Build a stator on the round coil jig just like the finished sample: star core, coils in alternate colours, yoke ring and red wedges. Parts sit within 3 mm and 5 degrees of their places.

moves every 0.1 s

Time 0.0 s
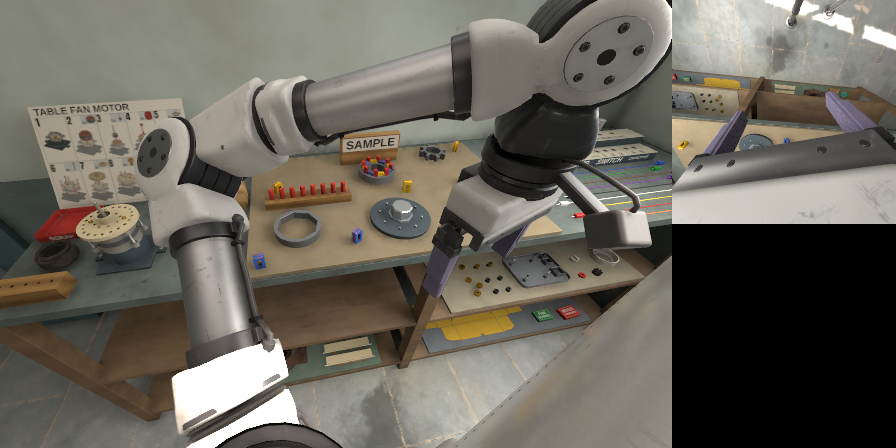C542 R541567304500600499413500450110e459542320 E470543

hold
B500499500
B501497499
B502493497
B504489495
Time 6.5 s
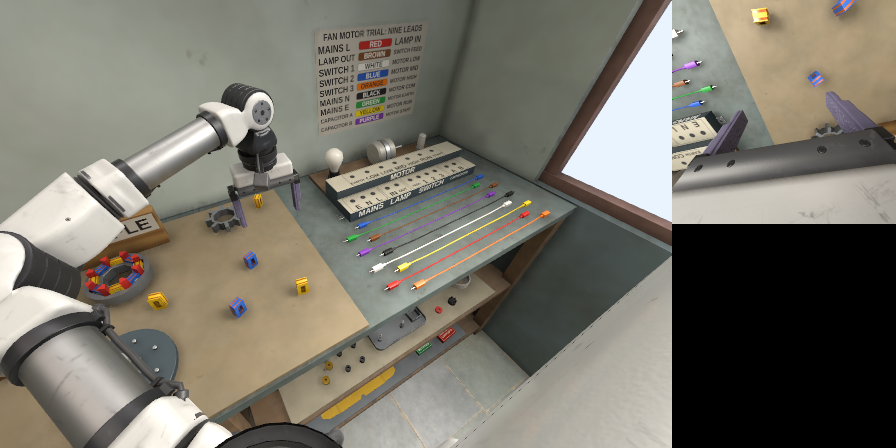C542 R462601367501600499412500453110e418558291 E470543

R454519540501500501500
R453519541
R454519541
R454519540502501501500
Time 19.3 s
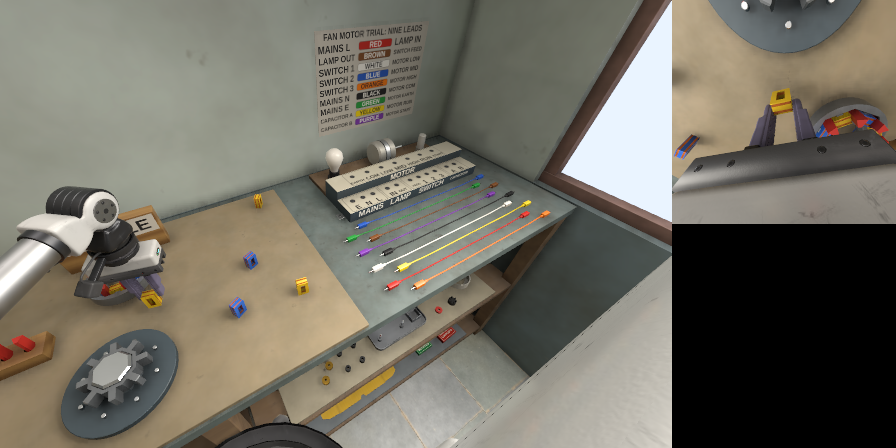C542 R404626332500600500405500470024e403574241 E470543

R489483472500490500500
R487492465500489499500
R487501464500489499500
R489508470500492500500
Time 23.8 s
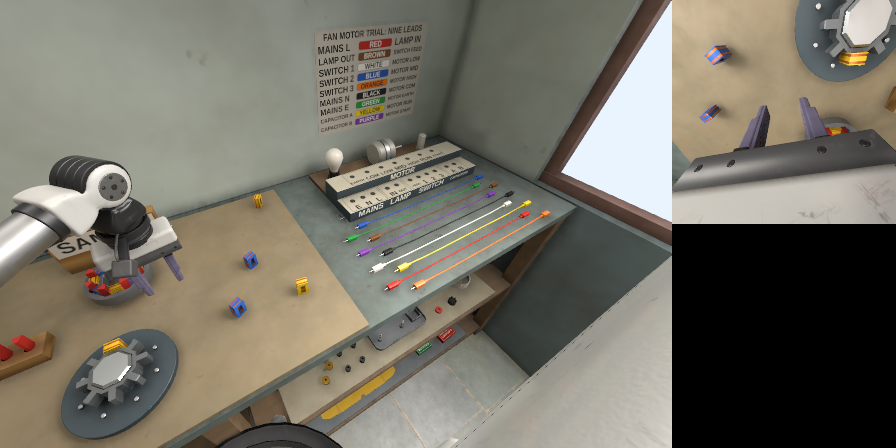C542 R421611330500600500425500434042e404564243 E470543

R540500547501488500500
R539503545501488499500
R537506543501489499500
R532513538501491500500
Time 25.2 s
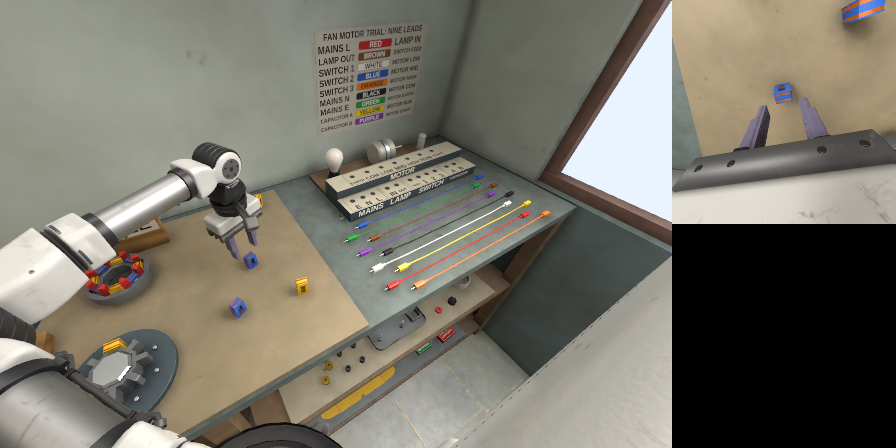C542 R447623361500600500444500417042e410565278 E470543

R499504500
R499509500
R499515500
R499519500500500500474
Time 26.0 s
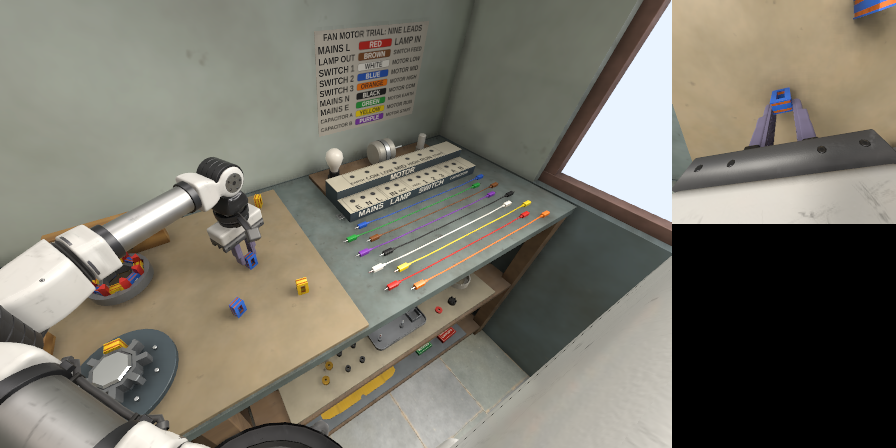C542 R446630361500600500444500417024e409569278 E470543

hold
hold
R500500500500500500491
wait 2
R500496500
R500490500
R499478499500499500500
R497466496500498500500
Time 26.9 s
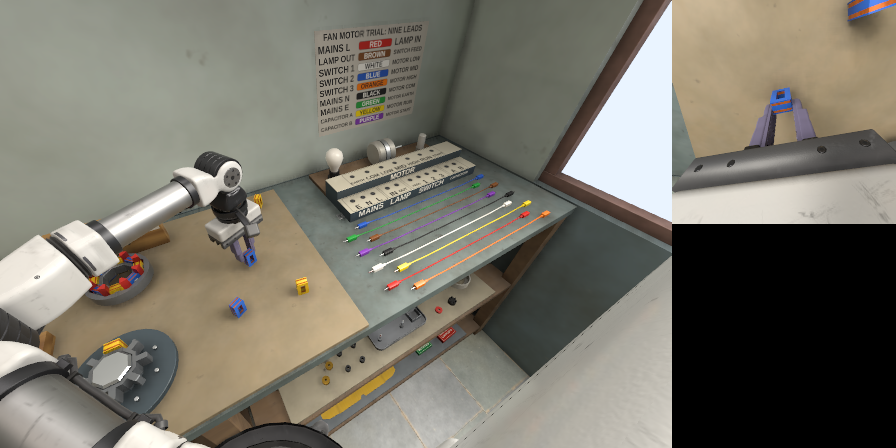C542 R446626360500600500445500417024e409567278 E470543

R493456492500497500500
R488451487500496500500
R481455480500496500500
R474463473500495500500
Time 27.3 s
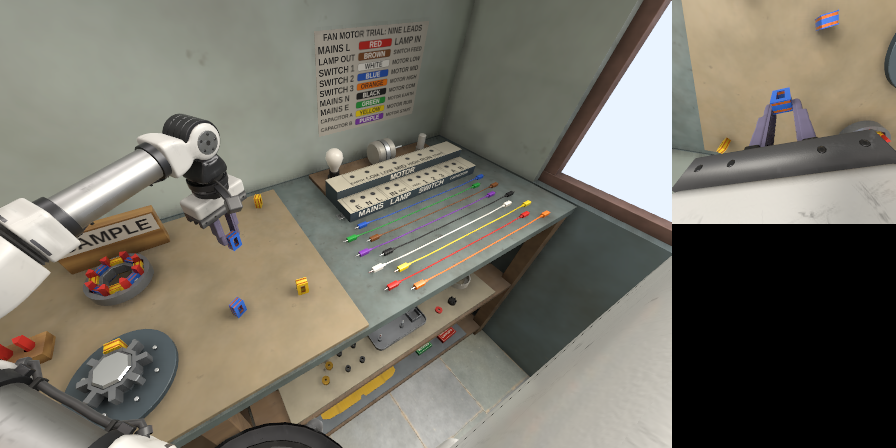C542 R441606355500600501449500414024e409557271 E470543

R467475466500495499500
R462485461499495500500
R458494457499494500500
R456498455499494500500
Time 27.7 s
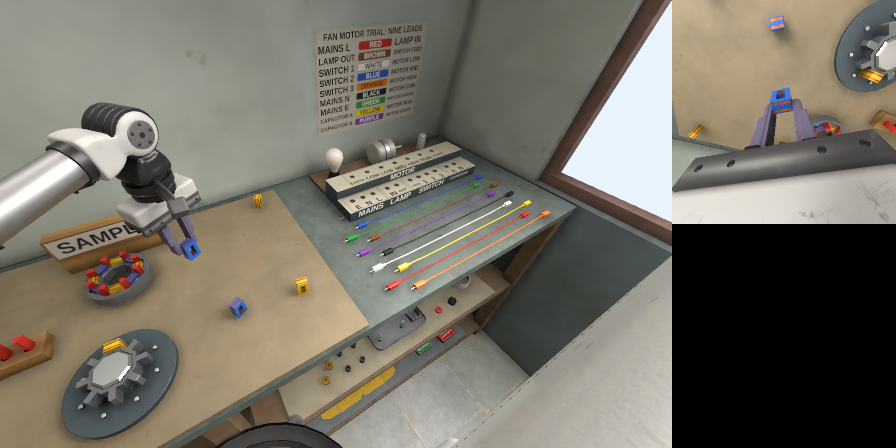C542 R425599338500600501456501410024e406555251 E470543

R456500455500494500500
R456500455500494500500
R456501455499494500500e507495452
R456502455499494500500e510492455
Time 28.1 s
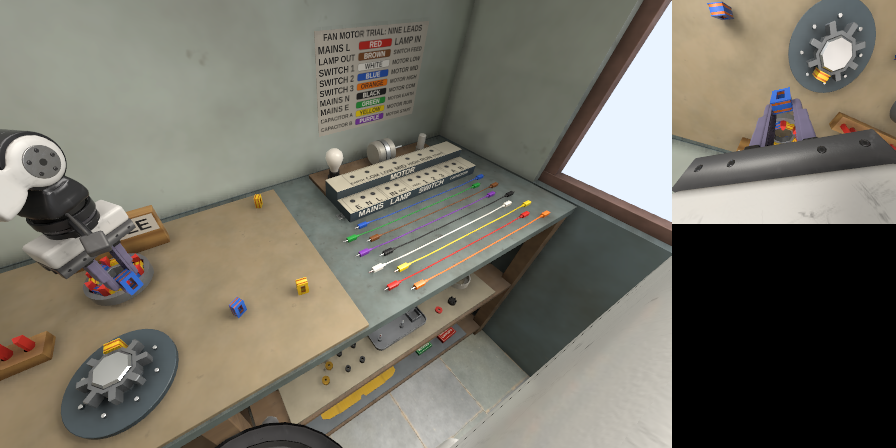C542 R408599321501600501463501407024e406557230 E470543

R459504458499495500500e509499461
R463509463500495500500
R471518471500496501500
R479526479500497501500
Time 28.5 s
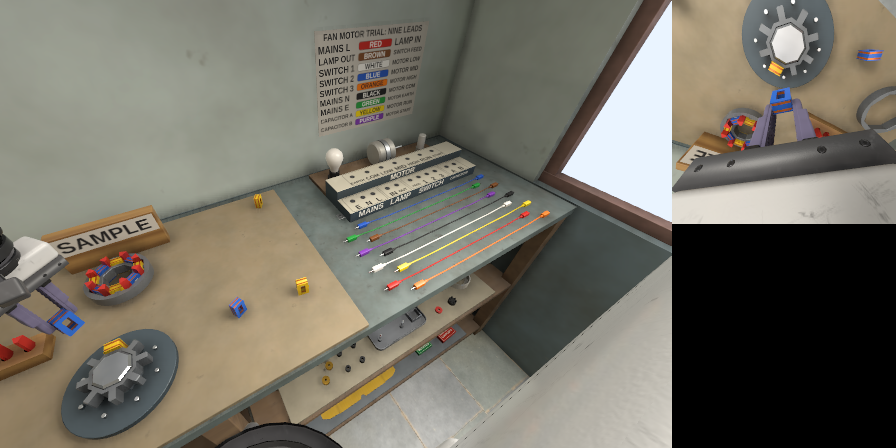C542 R391603303500600501471501404024e410559216 E470543

R487535487499497500500
R493540493
R497538497500499500500
R499531499
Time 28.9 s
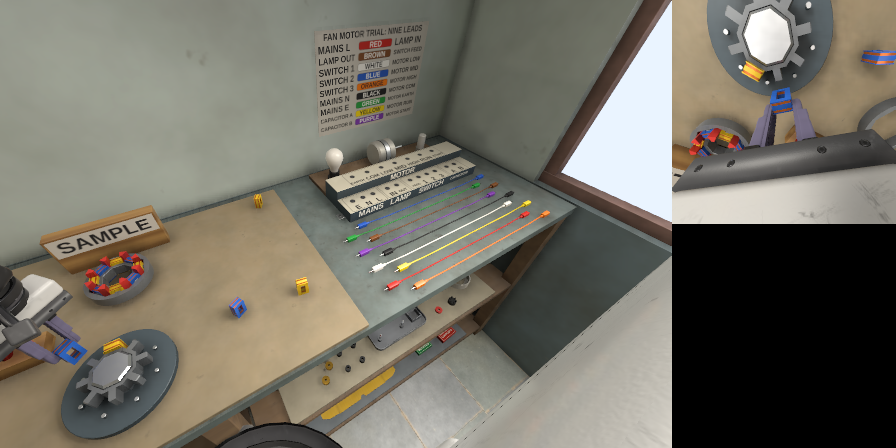C542 R387619299501600500474500403024e409567212 E470543

R500521500
R501512500
hold
R500501500
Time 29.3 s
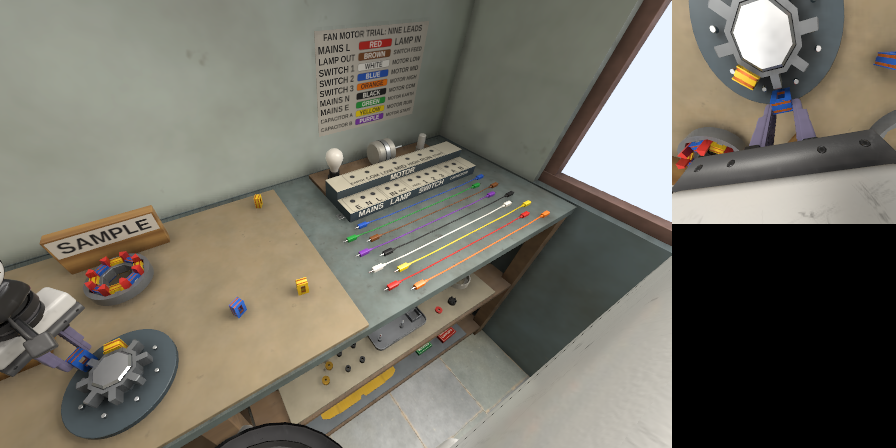C542 R387625299500600500474500403024e409570211 E470543

hold
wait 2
R501501500
R502503500
R504504499
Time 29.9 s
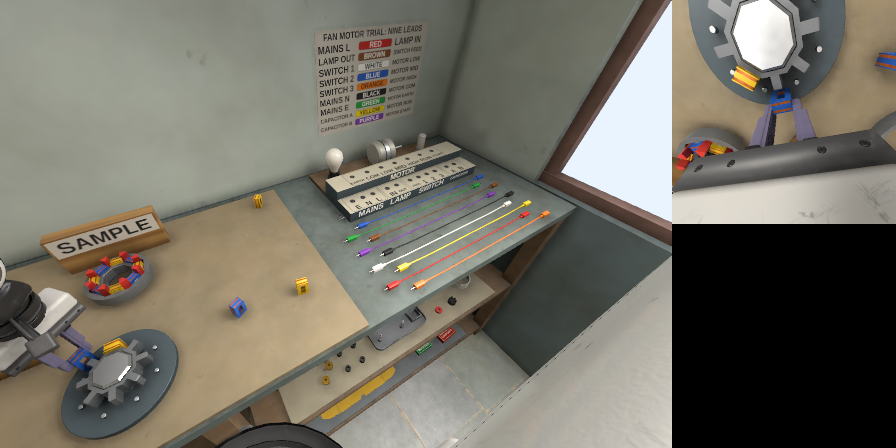C542 R387626299500600500474500403024e409570211 E470543

R506504498
R508503497
R510502497
R510502498
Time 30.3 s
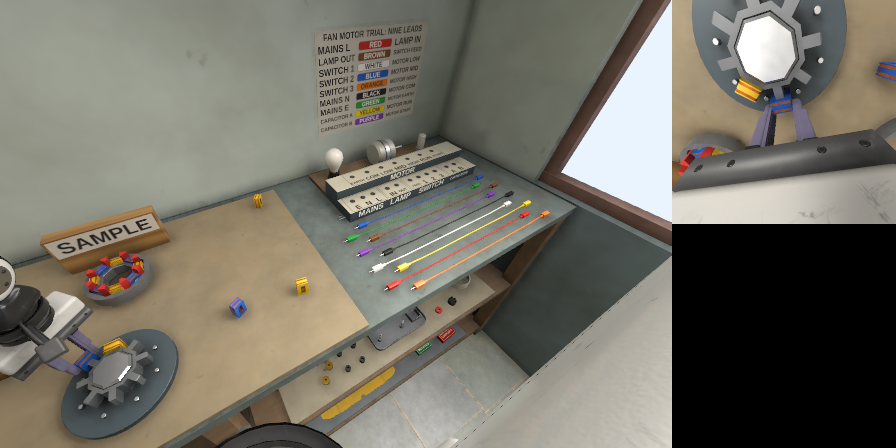C542 R390627298500600500474500403024e410571210 E470543

R509502498
R506502498500500500500
R504502499
hold
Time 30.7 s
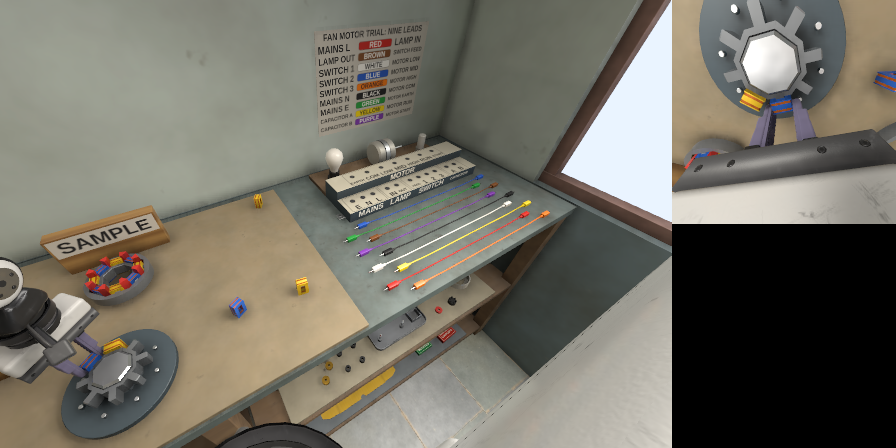C542 R393627297500600501474500403024e410570209 E470543

hold
R501502500
hold
R500500500
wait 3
R500500500500500500510
R500500500500500500505
hold
hold
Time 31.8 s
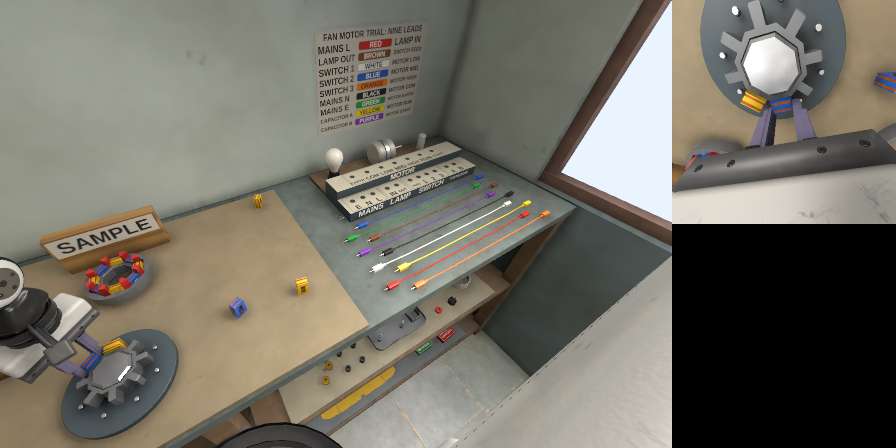C542 R393627297500600500474500403024e410570209 E470543

hold
hold
hold
R500498500
R500495500
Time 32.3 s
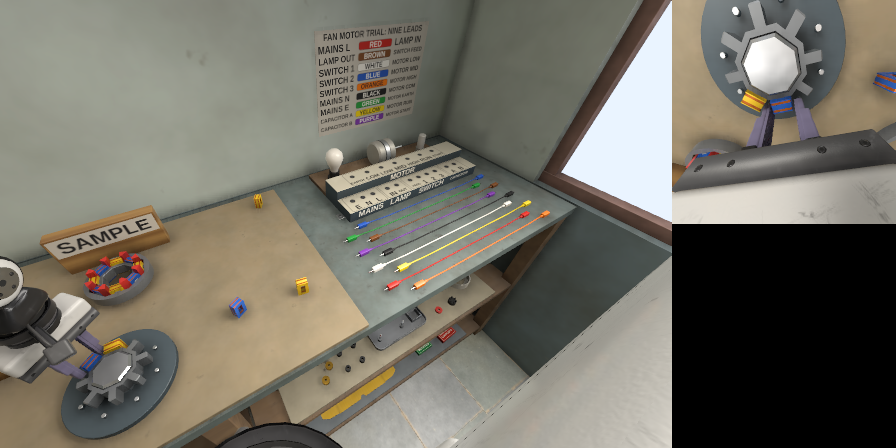C542 R393626297500600500474500403029e410570209 E470543

R501487500
R501480500
R498476498500498500500
R495476494500496500513
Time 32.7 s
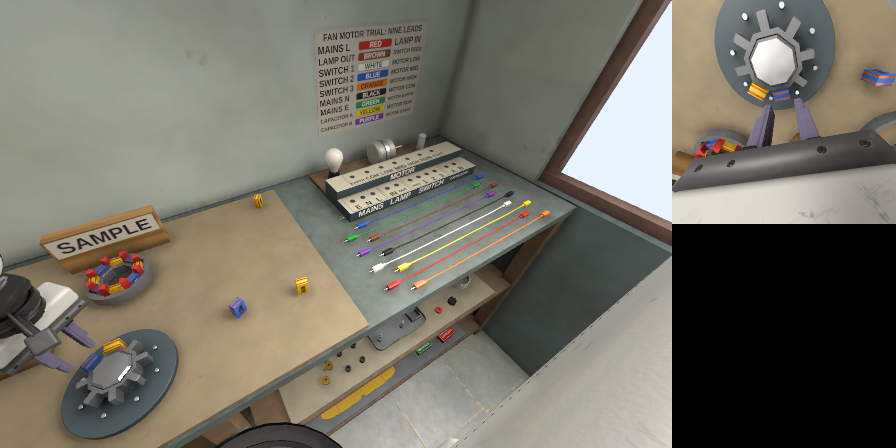C542 R393618297500600501476501403029e411566209 E470543

R489480486500490500500
R482484476500484500500
R474489466500476500500
R468494458500469500500
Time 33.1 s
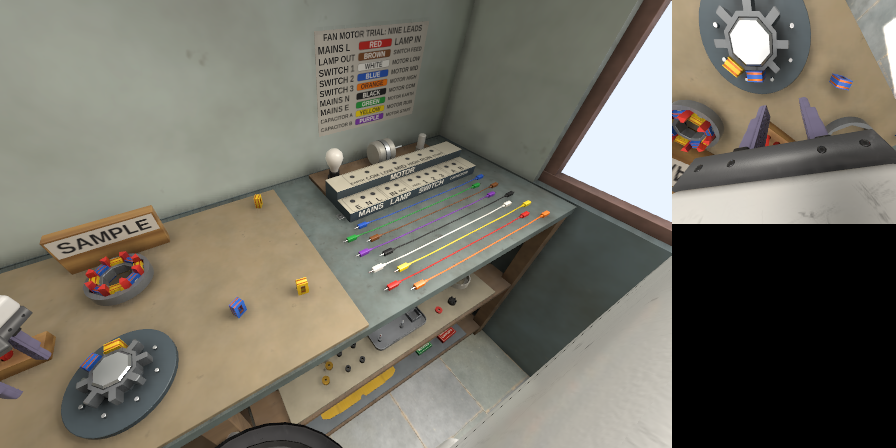C542 R384612285500600501504501400042e415563202 E470543

R464497453500463500500
R462499451500459500500
R462500450500457500500
R462500451500456500500
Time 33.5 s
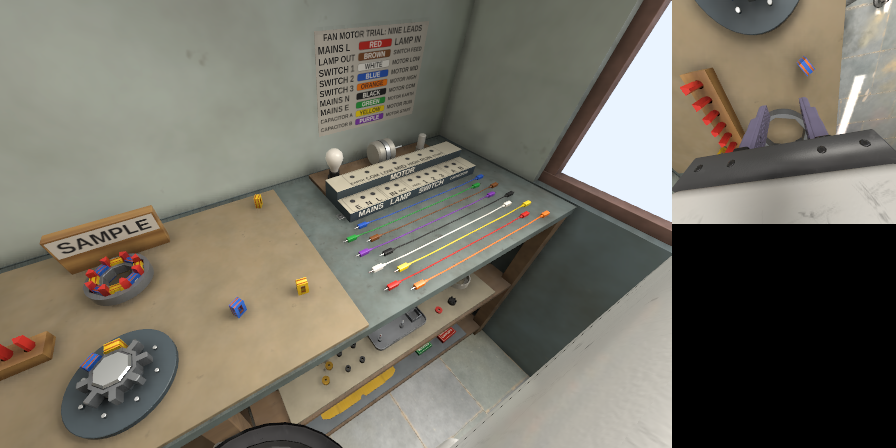C542 R370611266500600500555500416042e421561192 E470543

R463499451500455500500
R463500451500455500500
R462500451500456501500
R462500451500457501500
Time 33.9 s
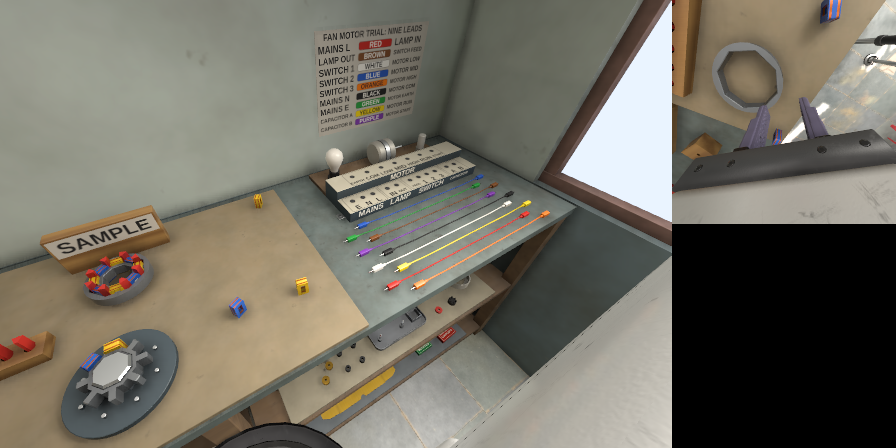C542 R352611243501600500597500476042e424560189 E470543

R463502452500459501500
R464505454500461501500
R468511459500467501500
R473517466500473501500
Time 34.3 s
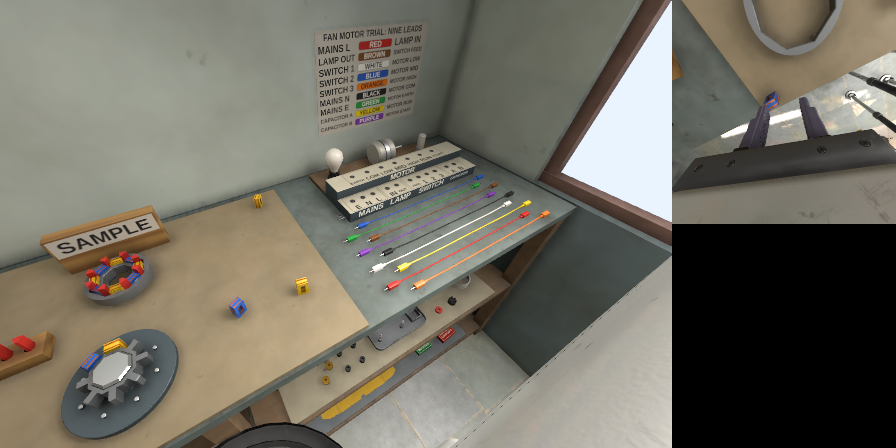C542 R340614226500600501597499525042e423562190 E470543

R481520476500480501500
R488521486500487500500
R494517494499494500500
R497511498499498501500
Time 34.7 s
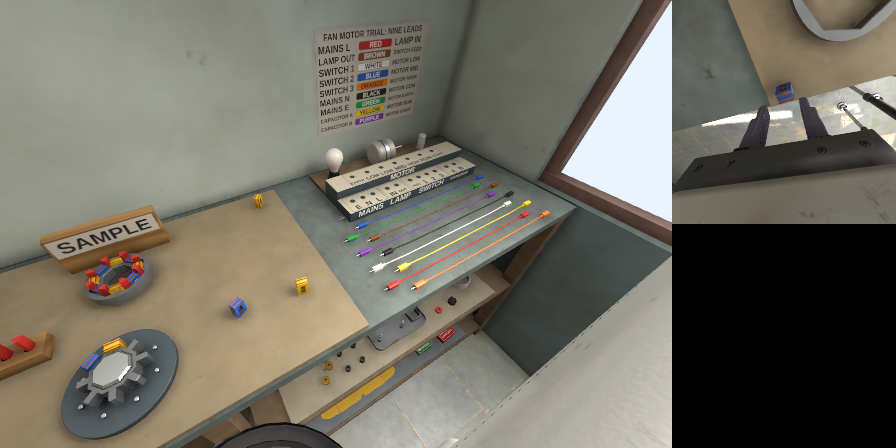C542 R334623218501600500589499546042e420566192 E470543

R499506499
R500502500500500500500
hold
hold
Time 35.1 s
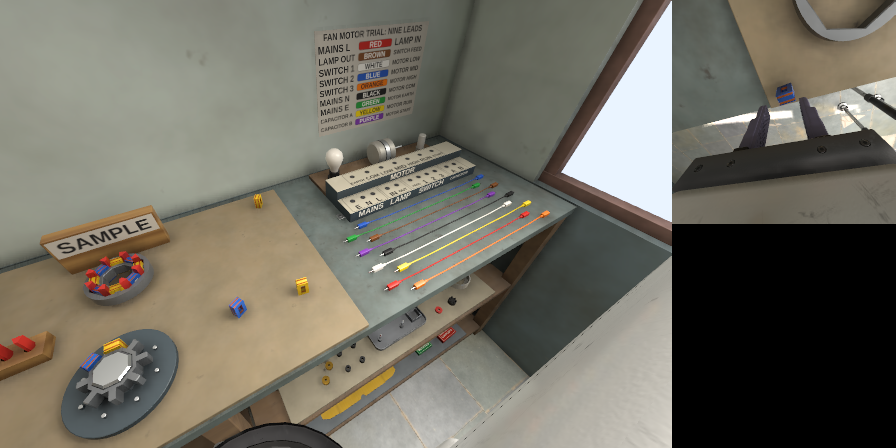C542 R334624218500600500589500546042e420567192 E470543

hold
R501501500500498500500
R502504500500495500500
R504509500500493500500
R505513500500492500500
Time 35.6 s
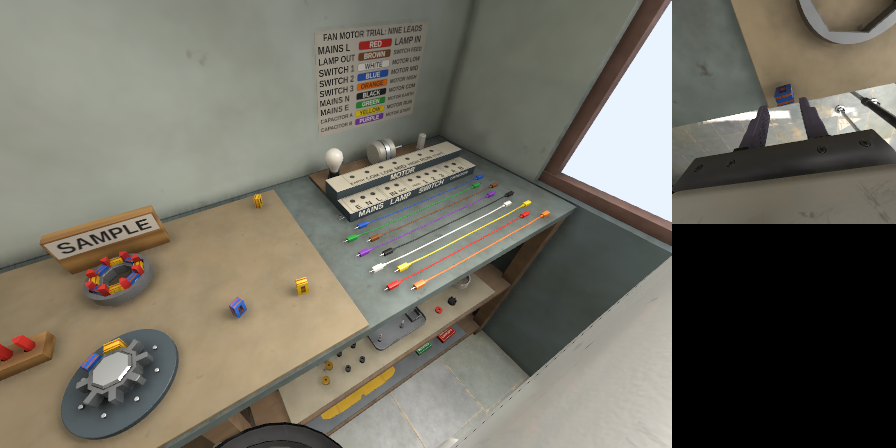C542 R335626218500600500586500551042e421567191 E470543

R504515499500494500500
R502515500500496500474
R501511500
R500505500
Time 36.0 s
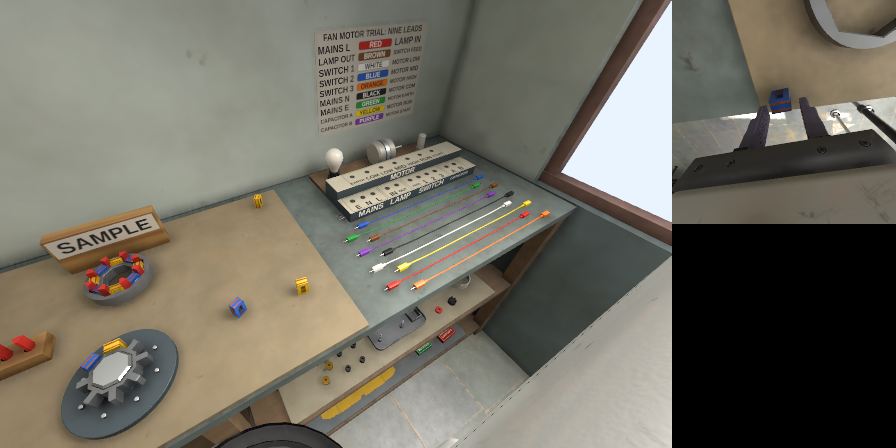C542 R336631218500600500582500557042e422570190 E470543

hold
R500500500
hold
hold
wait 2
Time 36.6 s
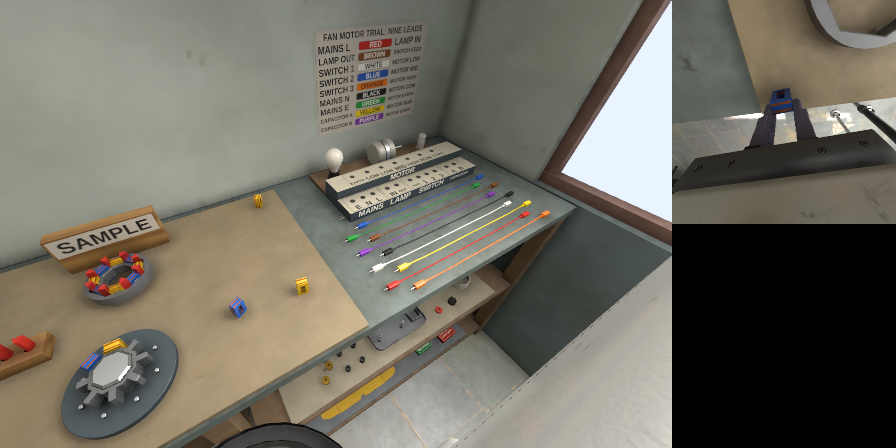C542 R336632218500600500582500557024e422570190 E470543

R500496500
R501491501500501500500
R505483505500503500500
R511477509500505500500
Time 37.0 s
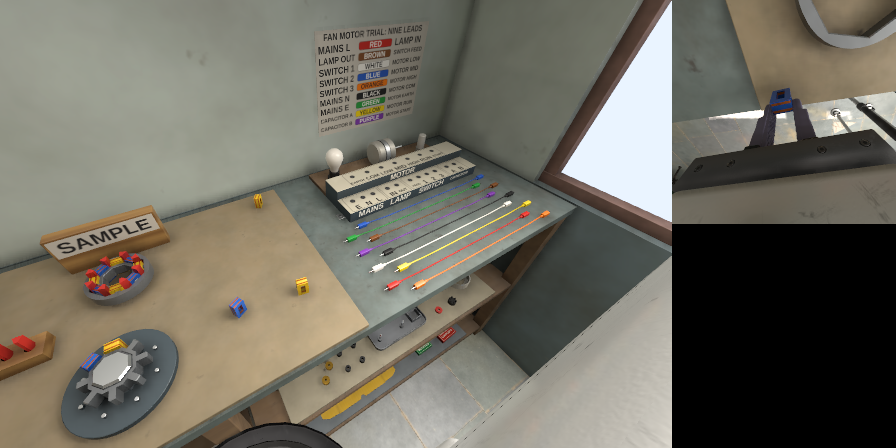C542 R337628219500600500583500555024e422568189 E470543

R521476517500509500500
R531479526501512500500
R541486534500515499500
R548491539500517499500
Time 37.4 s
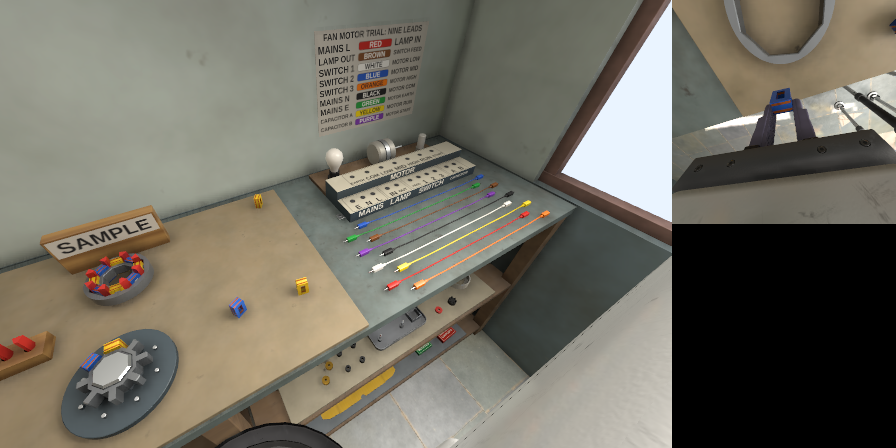C542 R351618231499600500593501537024e428562184 E470543

R551497542500518499500
R551500543500519499500
R551501543500520498500e504500496
R552501543501520499500e501501499
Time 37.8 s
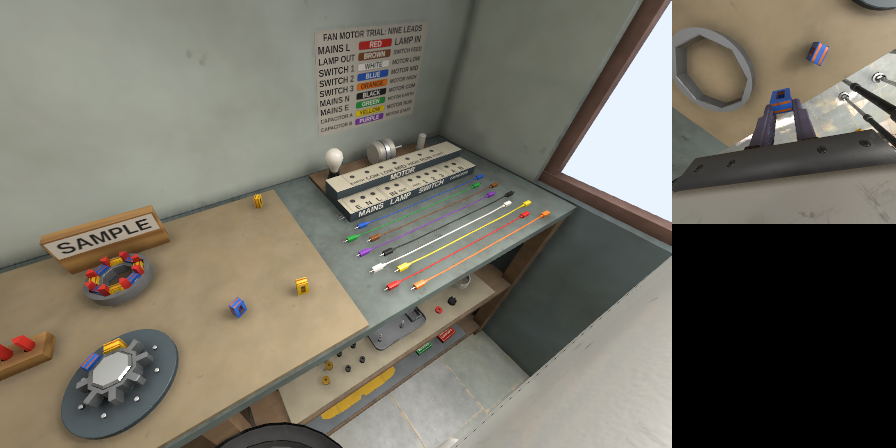C542 R373618249499600500600501510024e432560181 E470543

R552502543501520499500e498501502
R551503543500519499500e494500505
R548506540500517499500
R542510536500514499500
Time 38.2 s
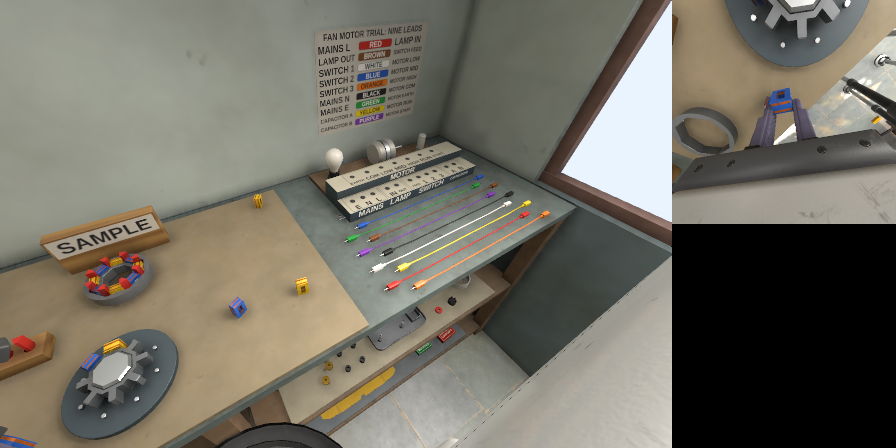C542 R393619266499600500599501484024e430560183 E470543

R532514528501510499500
R523516519501507499500
R513513510
R505509504
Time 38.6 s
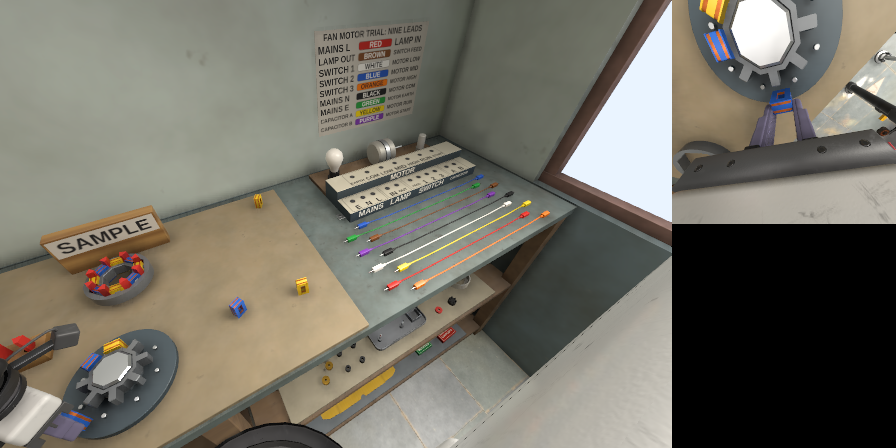C542 R402625274500600500597500475024e426562186 E470543

R501505502
hold
R500500500
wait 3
R500501501500501500500
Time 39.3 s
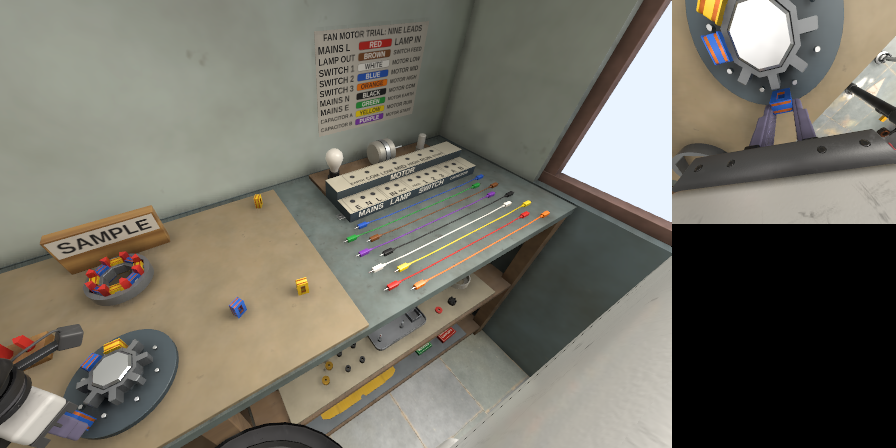C542 R402626274500600501597500475024e426563187 E470543

R500502503
R500502505
R500502507
R501501509
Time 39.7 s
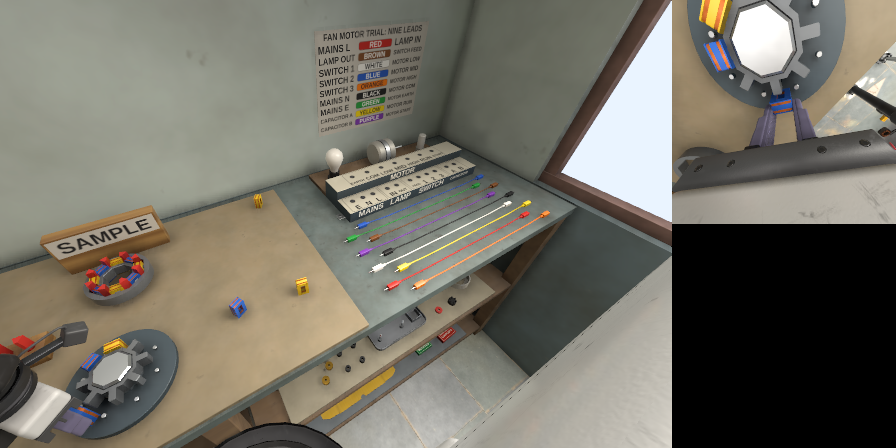C542 R402627276500600501597500475024e424563188 E470543

R502500510
R502500509
R502500507
R502500506
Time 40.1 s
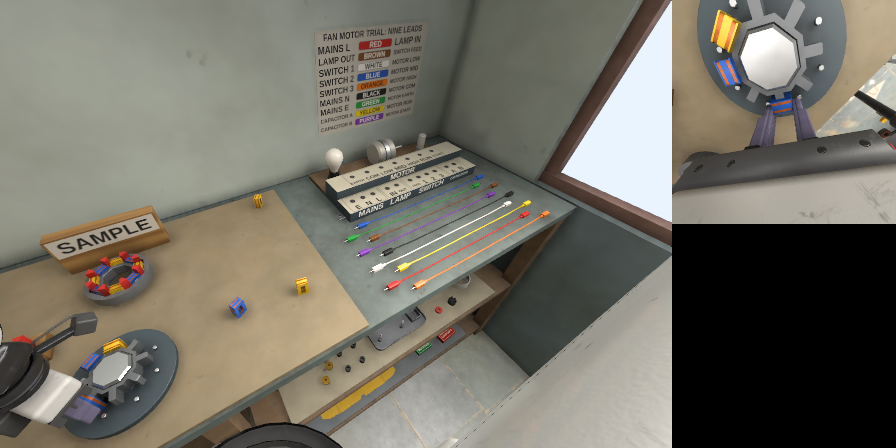C542 R403627280500600501597500475024e422563191 E470543

hold
hold
R500500500
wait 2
R500500500500500500510
R500500500500500500505
hold
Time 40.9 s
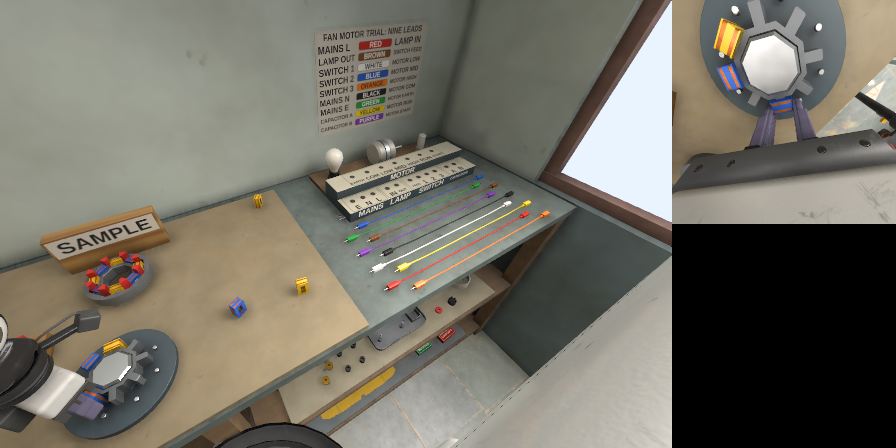C542 R403627281500600501597500475024e421563192 E470543

hold
hold
hold
hold
hold
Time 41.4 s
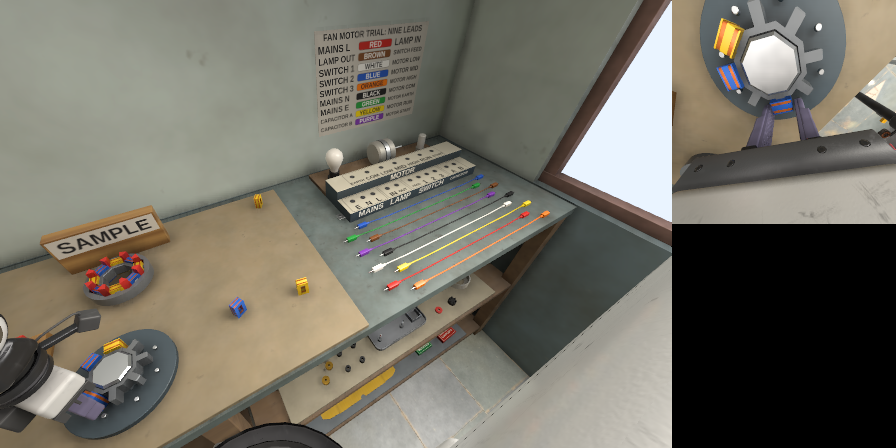C542 R403627281500600501597500475029e421563192 E470543

R500498500
R500495500
R500489500
R500482500
